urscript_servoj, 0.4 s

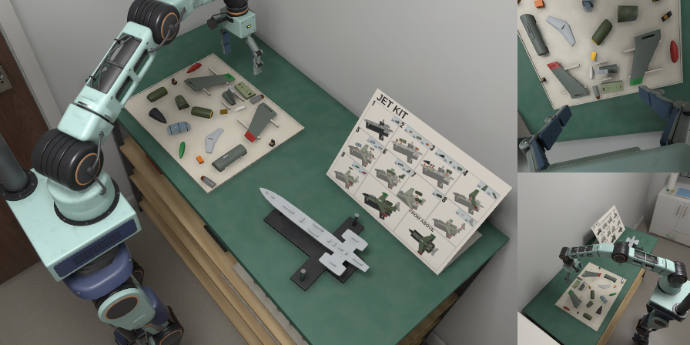R joints -23 64 -2 45 -3 74 21, 660 231 149, -1 -9 -100, -3 100 -9, 138. Torso joints 455. Base. Camera -70 -756 1203, 38 47 -80, 78 -63 0
servoj([-0.3972, 1.1157, -0.0301, 0.7777, -0.0590, 1.2879, 0.3668])
rq_move(0)
set_torso([0.455])
set_base([0.000, 0.000, 0.0000])

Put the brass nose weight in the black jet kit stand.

servoj([-0.3578, 1.1590, 0.0108, 0.7200, -0.0083, 1.2635, 0.3316])
